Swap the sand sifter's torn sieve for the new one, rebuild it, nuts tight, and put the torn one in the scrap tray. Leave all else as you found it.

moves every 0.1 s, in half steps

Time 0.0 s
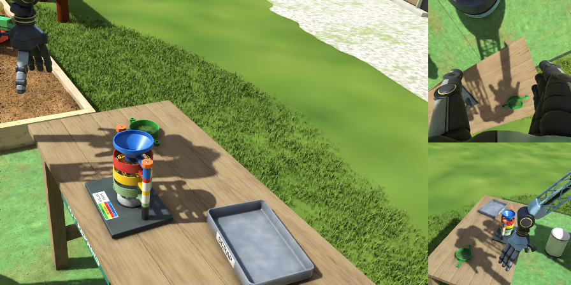C531 R365657587500600500499500600152t500408676i530590678m500590678r470590678e309503530

hold
R500490500
R500474500
R500464500
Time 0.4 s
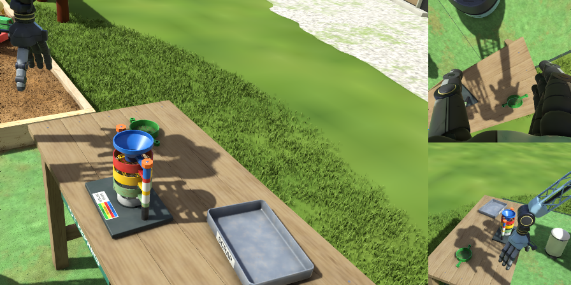C531 R365654587500600500499500600152t500408676i530590678m500590678r470590678e307502530

R500466500
R500476500
hold
hold
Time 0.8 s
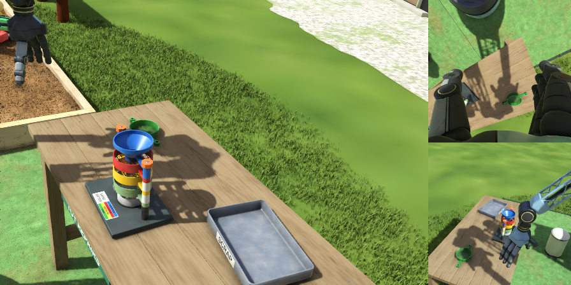C531 R365649587500600500499500600152t500408676i530590678m500590678r470590678e304500528

hold
hold
B503500498
B509500492
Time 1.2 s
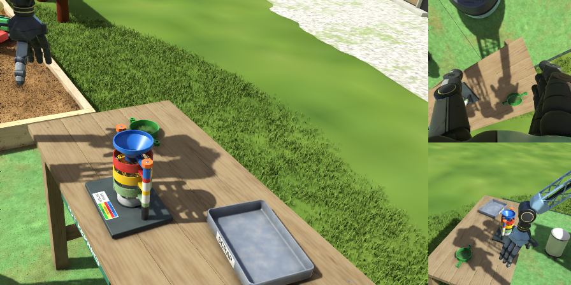C531 R366649587500600500500500600152t500408676i530590678m500590678r470590678e305500528

B519500485
B529499477
R504500498 B538499469
B545499464
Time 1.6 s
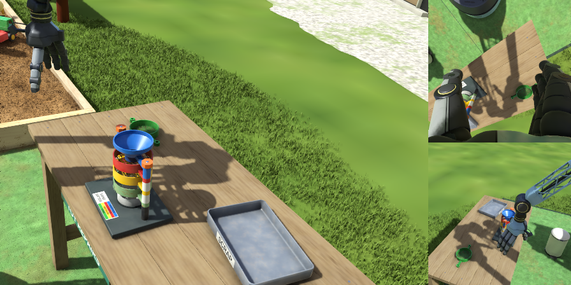C531 R385649575500600500507500600152t500408676i530590678m500590678r470590678e317500523

R501500498 B552498459
B559497452
B564497449
B567497448
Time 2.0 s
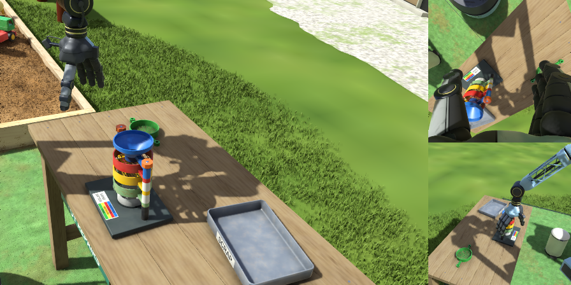C531 R418649549500600500522500598152t500408676i530590678m500590678r470590678e342500508

B569497446
R500500497 B569496445
B569496445
B567497448
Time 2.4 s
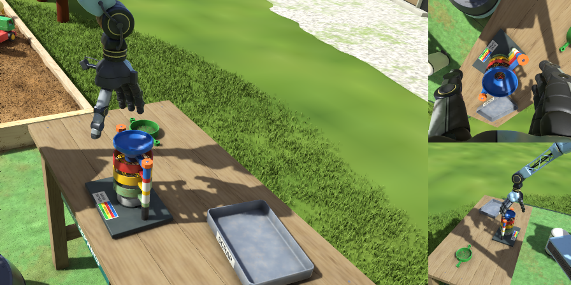C531 R451649514500600500537500593152t500408676i530590678m500590678r470590678e370500486

B563497452
B558497453
B552498458
B545498465
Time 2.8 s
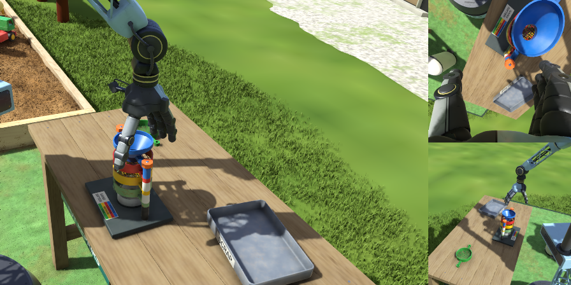C531 R474649482500600501549500587152t500408676i530590678m500590678r470590678e390500464

R499498504 B537498471
B528499478
B519499487
R496498505 B509499493
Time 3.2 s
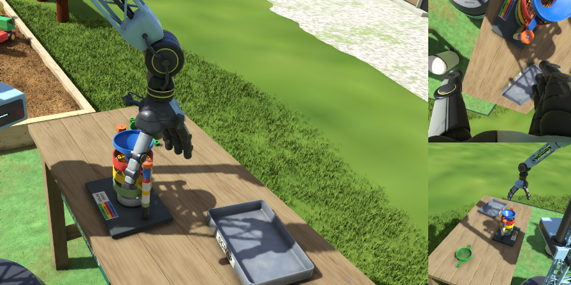C531 R482649468500600501554500584152t500408676i530590678m500590678r470590678e399500452

hold
hold
R500500500
hold
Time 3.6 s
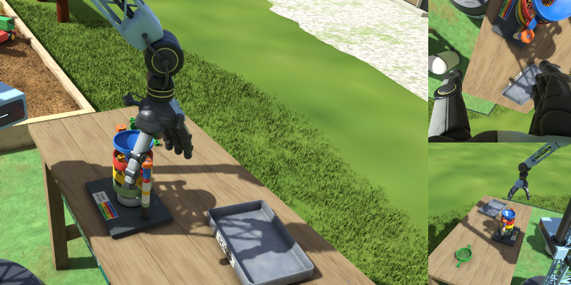C531 R483649467500600500555500584152t500408676i530590678m500590678r470590678e400500452

hold
hold
Ri500501500r500501500 B500500500
Ri500508497r500508497
Ri500517491r500517491
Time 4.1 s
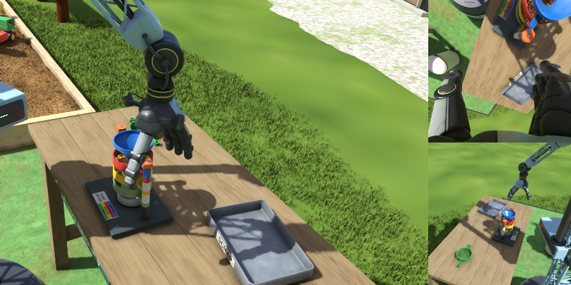C531 R483649467500600500555500584152t500408676i530591678m500590678r470591678e400500452

Ri500528483r500528483
Ri500524485r500524485
Ri500518487r500518487
Ri500509492r500509492
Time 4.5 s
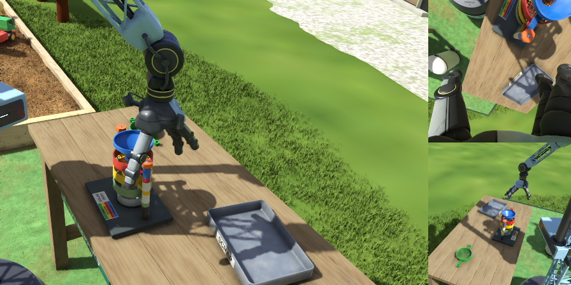C531 R483649467500600500555500584152t500407676i530618663m500590678r470618663e400500452

hold
hold
R496490505500502500500t500503500m500498500
R494482511500504500500t500506500m500494500
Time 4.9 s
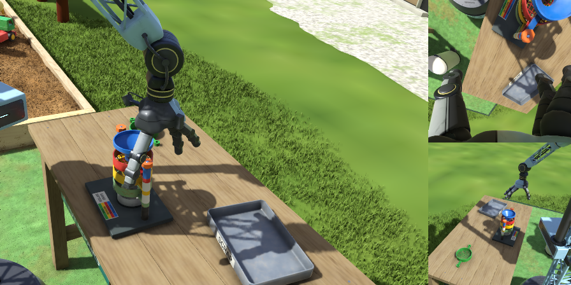C531 R482648468500600500555500583152t500408676i530624657m500590678r470624657e399500452

R490484520500506500500t500509500m500491500
R486494527500510500500t500510500m500490500
R484500533500514500500t500510499m500490499
R483502535500514500500t500509499m500490499
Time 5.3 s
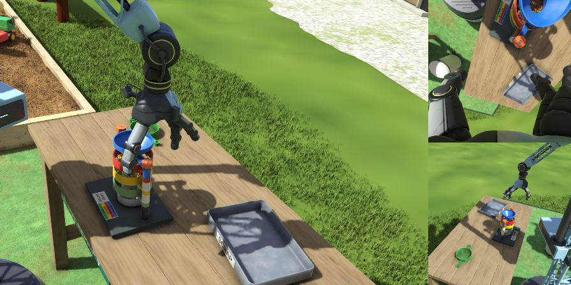C531 R480647473500600500561500579135t500419676i530624657m500578678r470624657e397498456

R482502536500512500500t500507500m500489500
R483502535500512500500t500506500m500489500
R483502535500512500500t500506500m500489500
R481504534500514500500t500507500m500489500
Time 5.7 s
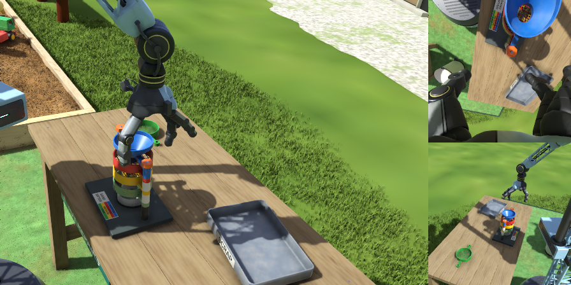C531 R476647481500600500568500573114t500427676i530624657m500565678r470624657e396497460

R481504534500514500500t500508500m500489500
R481502534500512500500t500508499m500488500
R482502536502512501500t500509500m500488500
R482502536502512501500t500509500m500488500
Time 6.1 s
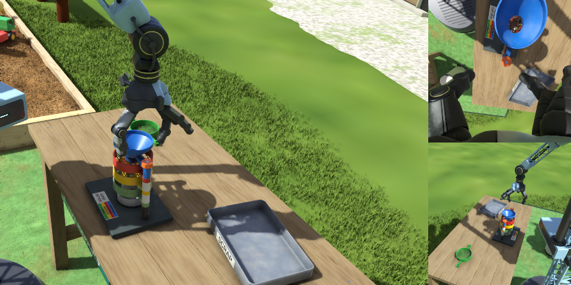C531 R472648488500600500575500566092t500436676i530624657m500551678r470624657e395496465

R483502535500512500500t500509500m500489500
R483502535500514500500t500509500m500495500
R483502535500514500500t500509500m500496500
R481504534500512500500t500509500
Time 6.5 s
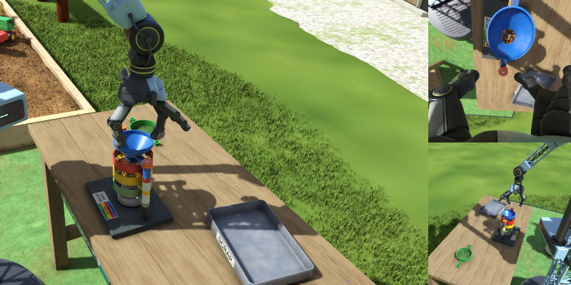C531 R468648496500600500582500558074t500445676i530624657m500542678r470624657e393495469

R481502534500512500500t500510500
R483502535500512500500t500501500m500498500
R483502535500512500500t500508499i500498502m500485497r500498502
R483504535500514500500t500501500i500501500m500499500r500501500
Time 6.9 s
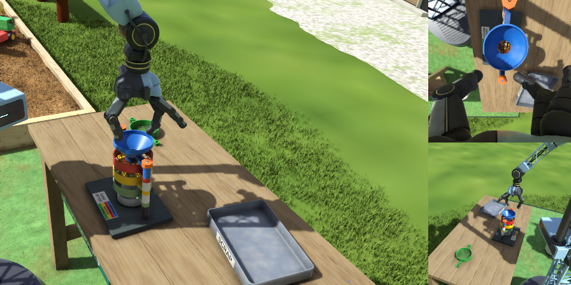C531 R464649503500600500587500550063t500451676i530624657m500538678r470624657e392494473

R481502534500514500500t500505500
R481502534501512498500t500503500i500501500m500508501r500501500
R483502535503512500500
R483502535502512501500t500502500m500502500
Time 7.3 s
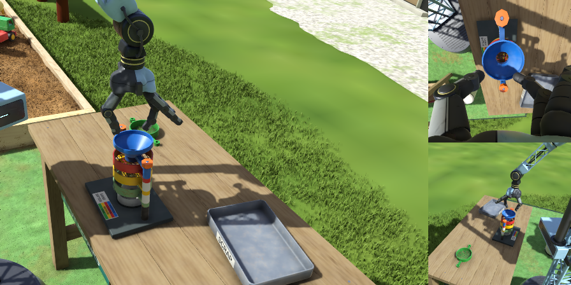C531 R460650511500600500591499541061t500456676i530624657m500540678r470624657e391493477

R483502535500512500500r500501499
R481502534500514500500
R480502535500514500500
R483502535500512500500
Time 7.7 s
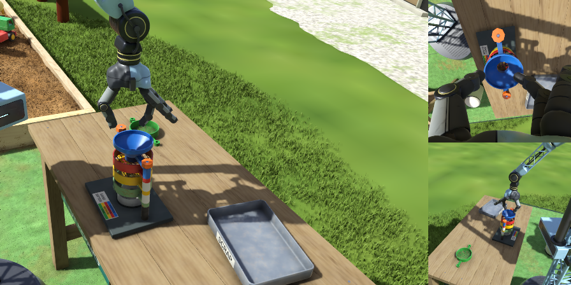C531 R456650518500600500595500532061t500457676i530623658m500541678r470623658e390493481

R483502535500512500500i500502498
R483502535500512500500
R483504535500512500500
R483504535500514500500
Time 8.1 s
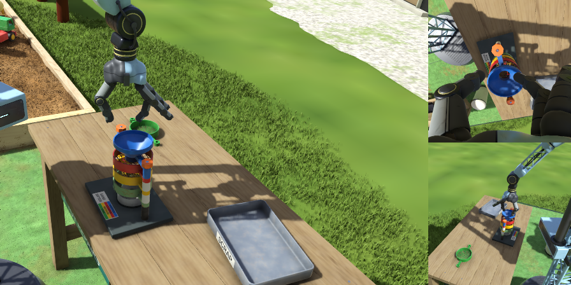C531 R453651526500600500597500523060t500457676i530623659m500541678r470623658e390493486

R483504532500514500500
R484506530502512501500
R488514521502508501500
R495518513
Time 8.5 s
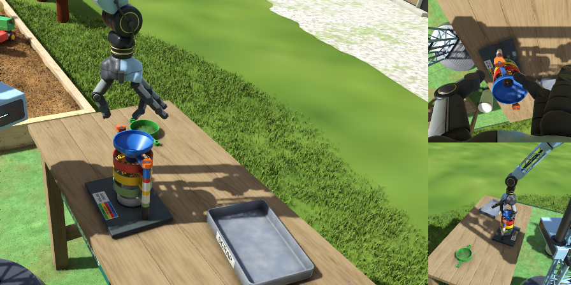C531 R450653532500600500599500514060t500457676i530623659m500541678r470623658e390494489

R496512505
R497504500
hold
R500500500
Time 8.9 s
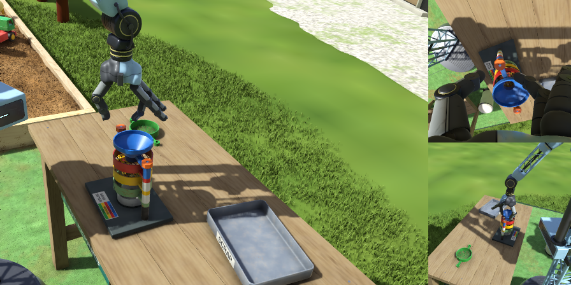C531 R449654533500600500599500514060t500457676i530623659m500541678r470623658e391494490

hold
hold
R499506507t500502500i500502498m500499500
R499514512t500505500m500495500
R500522510t500509500m500492500
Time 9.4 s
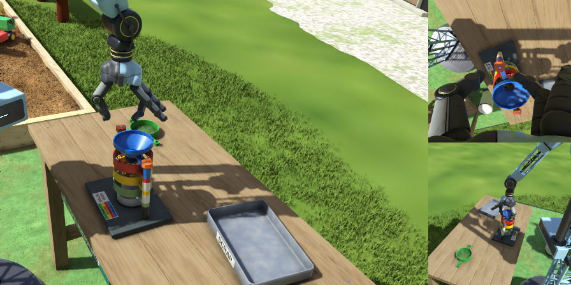C531 R449656534500600500599500514058t500458676i530622659m500540678r470623658e392495491

R499524504t500507500m500494500
R500524500t500508499i500501499m500489498r500500499
R500526500t500501500i500503497m500499500r500501498
R500526500t500503500i500503497m500498501
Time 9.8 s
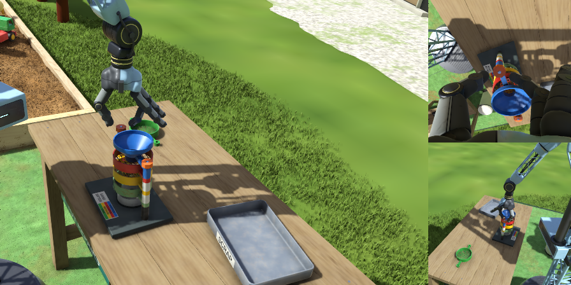C531 R449661535500600500599500514041t500466676i530621660m500530677r470621661e397498493

R498526499t500504499i500503497m500496499r500503497
R498524499t500513497i500499500m500481495r500501499
R500522500t500502500i500503497m500498500r500505495
R500514500t500503501m500500502
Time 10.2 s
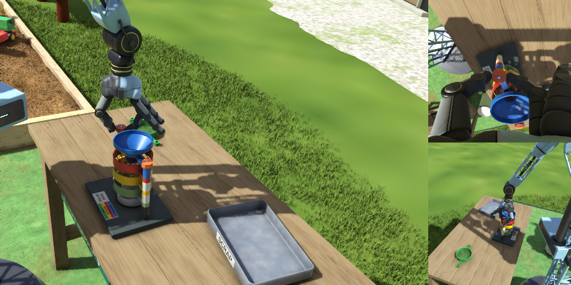C531 R449667535500600500599500514027t500472674i530618663m500522676r470618663e400500495

Rt500501501m500499501
Rt500513496i500502498m500480493r500503497
Rt500524491i500498502m500464484r500499501
Rt500502500i500505496m500498500r500506495
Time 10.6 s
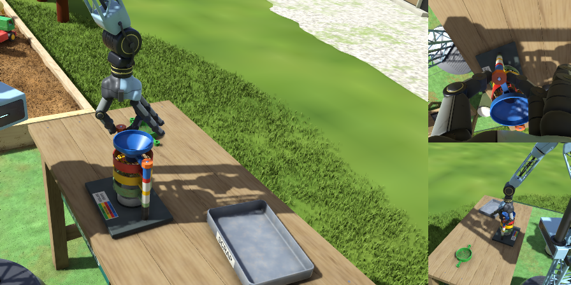C531 R449668535500600500599500514024t500474675i530618663m500521677r470617664e401501495

Rt500511497i500504497m500483494r500505496
Rt500521492i500499500m500469486r500500499
Rt500526489i500493506m500461480r500493505
R500498500498478499500t500527489i500491507m500461480r500492506
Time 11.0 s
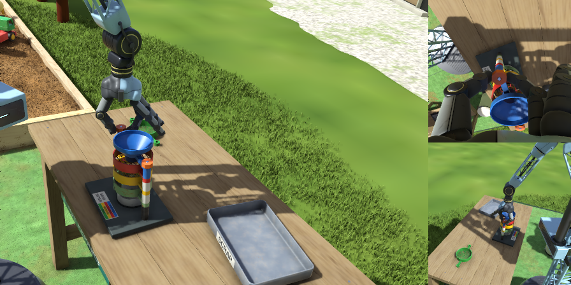C531 R449668535500600500599500514023t500475675i530616664m500521677r470618663e401501495

R500498500498438499500i500494504r500492506
R498498499500410500500t500526489i500495503r500492505
R500498497502400501500i500495503m500462481r500492505
R498500499500400500500t500524490i500493504r500492505
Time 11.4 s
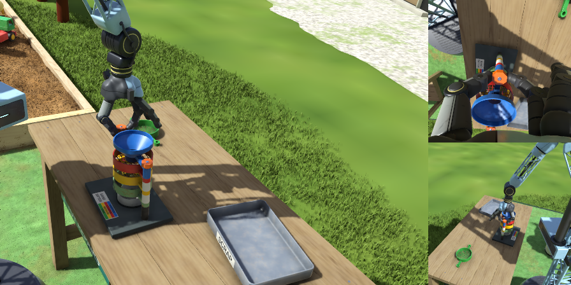C531 R449667535500600500575500566023t500476675i530609669m500522677r470608669e404502489

R498500499500400500500i500493504m500463482r500492505
R498500499499400502500t500512496i500498501m500480493r500498501
R498500496499400502500t500500499i500504498m500499500r500504497
R498500496500428500500t500499500m500501500
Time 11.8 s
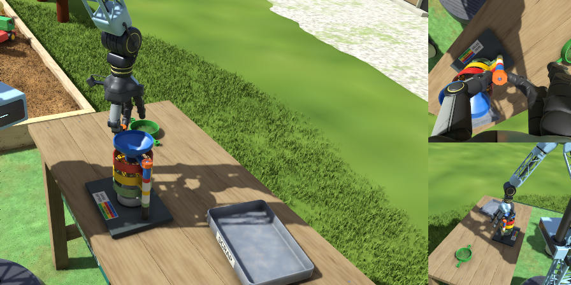C531 R449667535500600500510500600024t500475675i530605672m500523678r470604672e409504481

R500500497500478500500t500499500i500504498
R501502498500530500500t500498500i500501499
R501502498502574501500m500498499
R500500500502600501500t500494500m500501499
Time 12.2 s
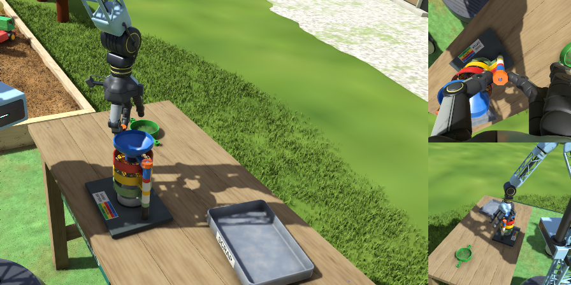C531 R449668535500600500523500597028t500474675i530608670m500526678r470608669e408503482

R500498500500606500500m500502499
R500498500500606500500t500497500
R498500499501604498500i500504497m500502500r500504498
R498500499500604500500t500500501i500516488m500499501r500517488
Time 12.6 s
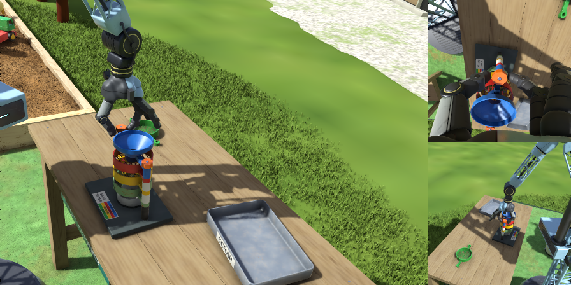C531 R449668535500600500586500551034t500470675i530609669m500527677r470609669e403501491

R500498500500604500500t500503501m500497501
R500498500500592500500
Rt500504500m500495500
R500500500498492499500t500504500
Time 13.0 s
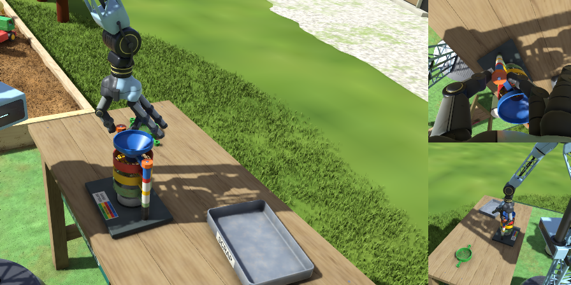C531 R449667535500600500600500493030t500472676i530624658m500525678r470624658e399500498

R500500500498440499500m500495499
R500500500500408500500t500513496i500497502m500481493r500497502
R500500497500396500500t500522491i500494505m500468485r500493506
R500500497500394500500i500492507r500492507
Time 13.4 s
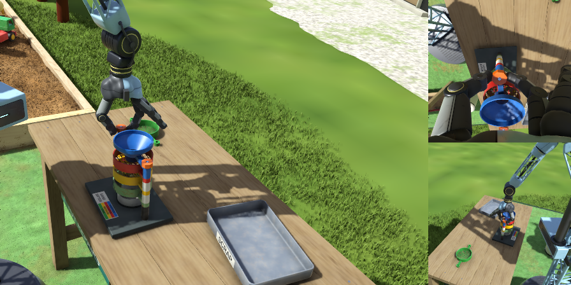C531 R449667535500600500592500540025t500474676i530622659m500522678r470623659e402501492

R500500497500394500500t500519493i500492506m500470487r500492506
R500498497499394502500t500515495m500475490
R500498497499394502500t500506499i500500499m500489497r500500499
R500500497500396500500t500499500i500506495m500499500r500506496e528516448
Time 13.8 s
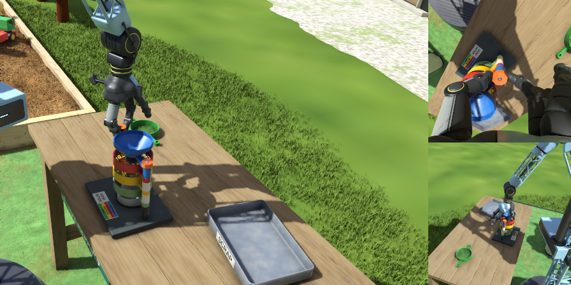C531 R449667535500600500526500597024t500475675i530614666m500522678r470614666e407503483

R500500497500434500500t500499500m500500499
R500500497500486500500t500499500m500500499
R503502500500540500500t500498500
R501502498502580501500t500496500m500500499
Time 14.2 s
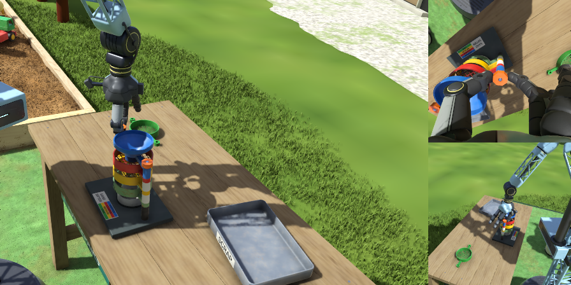C531 R449667535501600500510500599028t500474675i530619661m500525678r470620661e408504481

R500500500502602501500t500494500m500502500
R500498500500606500500t500496500m500502500
R500498500500606500500t500498500
R498500499501604498500i500502498m500502500r500502498
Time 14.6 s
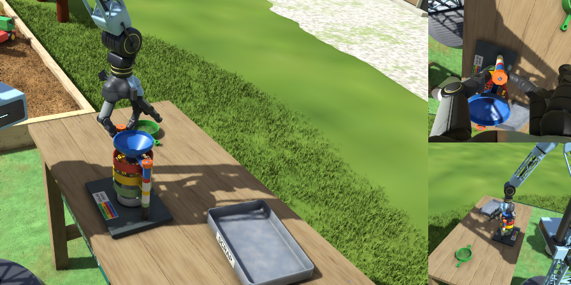C531 R449667535500600500577500564034t500470675i530620661m500527678r470620661e404502489

R498498499501604498500t500502501i500505496m500497500r500505496
R500498500500604500500t500503501m500495500
R500500500500584500500t500504500
R500500500500534500500t500505500m500496500
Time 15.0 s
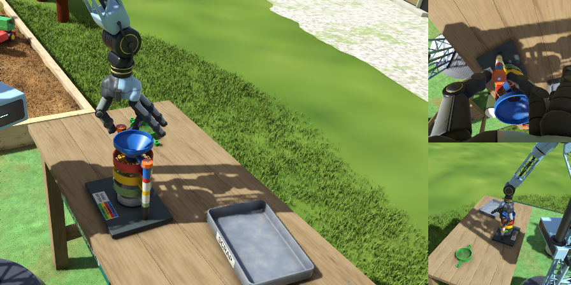C531 R449667535500600500600500496029t500472676i530625657m500524678r470624658e399500497

R500500500500480500500t500502499m500498499
R500500500498434499500t500509497i500495504m500487495r500497503
R500500500498404499500t500517493i500493506m500475489r500493506
R498500499500394500500t500522491i500493506m500469485
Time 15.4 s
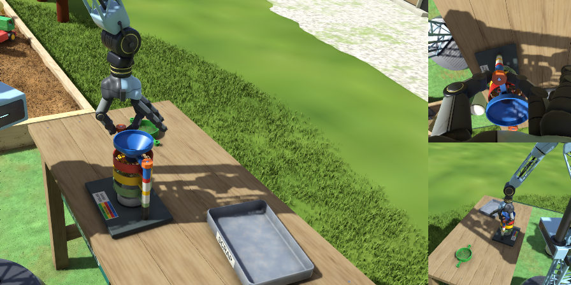C531 R449668535501600500594499535024t500474675i530621660m500522677r470622659e401501494

R500498497499394502500t500522491i500492506m500468485r500492506
R500498497499396502500t500522492i500492506m500467485r500492506
R500498497500396500500t500516494i500495504m500474489r500495504
R500498497500396500500t500505498i500502499m500491497r500501499
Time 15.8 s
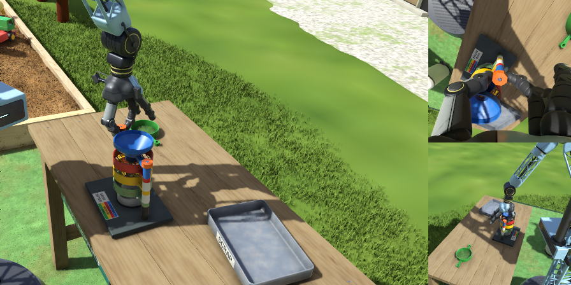C531 R449668535500600500541500591023t500476675i530613666m500522677r470613666e406503485

R500498497500400500500t500499500i500505496m500499500r500505496
R500498497500442500500m500500499
R500498497500492500500t500499500m500499500
R503502500500510500500t500498500m500499499
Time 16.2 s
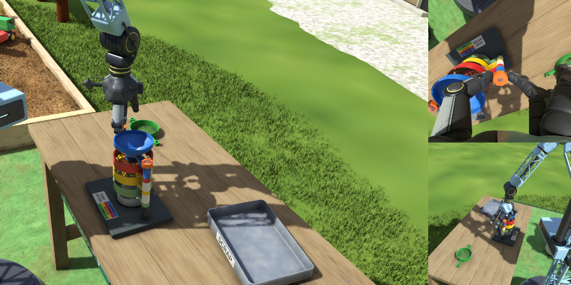C531 R449667535501600500499500600027t500475675i530617663m500525678r470617663e409504480

Rt500495500m500501499
Rt500495500
R501500498502502501500t500494500
Rt500494501
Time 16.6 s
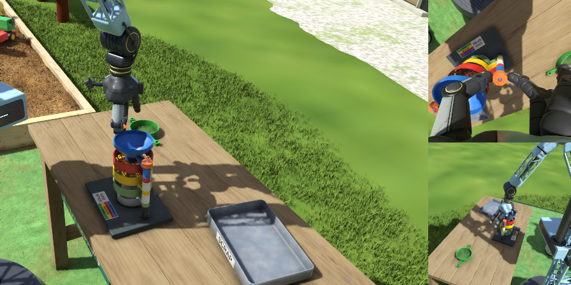C531 R449667535501600500502500600030t500473674i530618662m500526677r470618663e409504480

hold
Rt500495501
R502502497500506500500t500495501
R502502497500540500500t500495501
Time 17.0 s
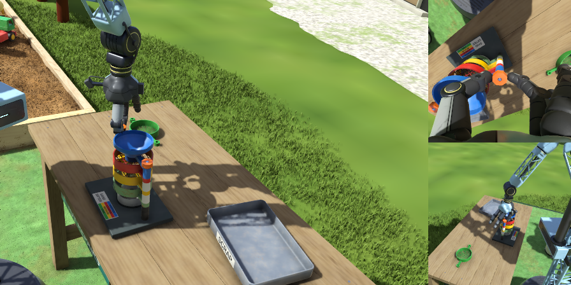C531 R449667535501600500503500600031t500472674i530618662m500526677r470618663e409504480

R502500497502582501500
R502498501503602500500t500498501
R502498501501606498500t500502500
R499498502500606500500i500503498m500501501r500503498
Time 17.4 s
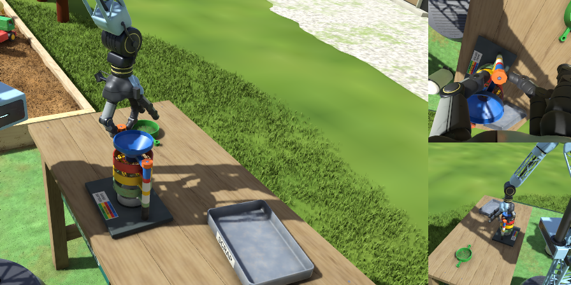C531 R450667535501600500566499575036t500468675i530618662m500527677r470618663e404502488

R500500500500604500500t500499501i500507494m500503502r500507494
R500498500500604500500t500501501i500506495m500499501
R500498500500604500500t500503501m500496501
R500500500500576500500t500505500m500495500
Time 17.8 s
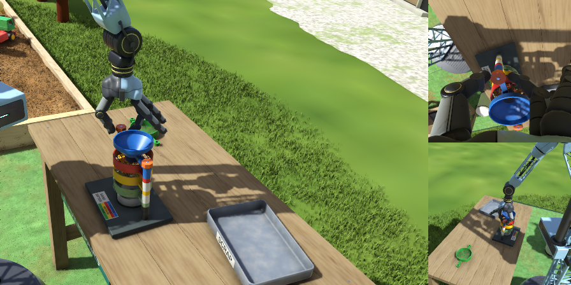C531 R449667535500600500600500506035t500469676i530624657m500527678r470622660e400500497

R500500500501524498500t500505500m500495500
R500500500500470500500t500502499m500497499
R498500499500424500500t500507498i500497503m500489496r500501499
R501500498500400500500t500514495i500493506m500480492r500497502
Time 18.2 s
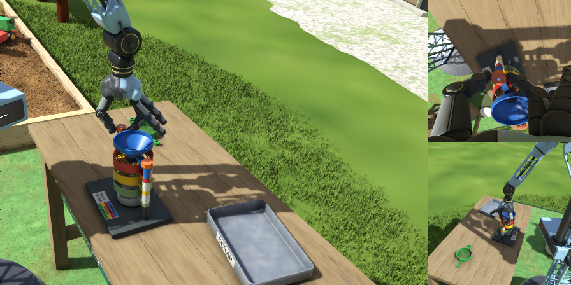C531 R449667535500600500598500519027t500472676i530624657m500522677r470622660e400501495

R501500498500394500500t500519493m500474488r500494505
R500500497500394500500i500492506m500475489r500492506
R500498497500394500500t500519493i500492506m500474489r500494504e525510451
R502498497500394500500t500512497i500496503m500483494r500498501
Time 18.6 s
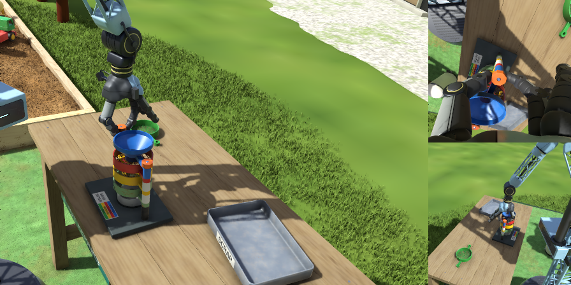C531 R449667536500600500556500583024t500474675i530615665m500521677r470610669e405502487

R502500497500394500500t500502500i500502498m500495499r500505497
R502498497500406500500t500499500i500505496m500499500r500509494
Rt500499500m500500499
R502500497500506500500t500498500i500503498m500499499
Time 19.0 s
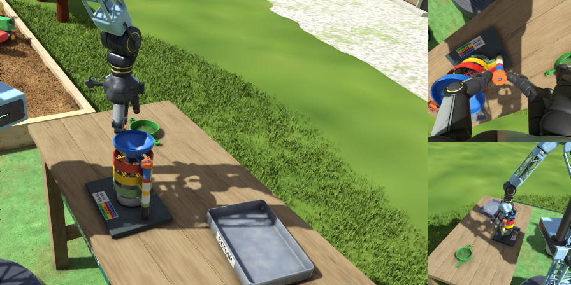C531 R449667535500600500499500600027t500473675i530617663m500524678r470614666e409504479

R503502500500556500500m500499499
R501502498500590500500t500495500m500501499
R498500499500602500500t500495500
R498498499500604500500t500498500
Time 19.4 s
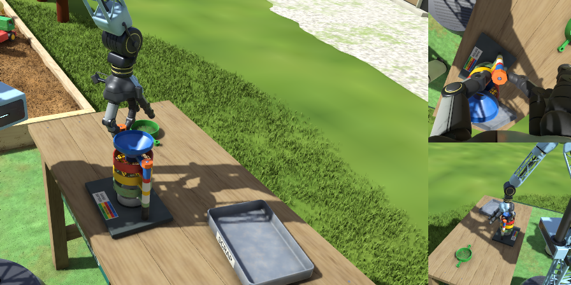C531 R449667535500600500553500585032t500470675i530619662m500525677r470616665e406502486

R500498500501606498500
R500500500501606498500t500500501i500506495m500502501r500509492
R500498500500604500500t500503500m500498501
R500498500500602500500t500504500
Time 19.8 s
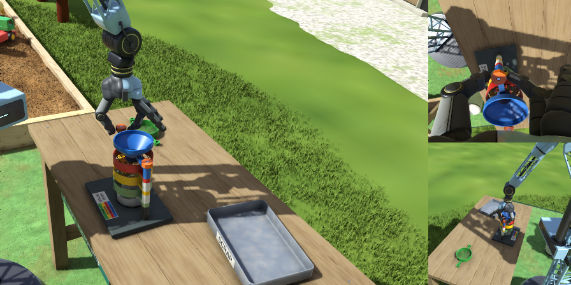C531 R449667535500600500598500522034t500469676i530623659m500526677r470621660e401501495

R500500500500566500500t500505500m500496501
R499500502500514500500t500501500m500499500r500501499
R500500500500458500500t500505498i500498501m500492497r500497503
R501500498500418500500t500512496i500495504m500483493r500493506
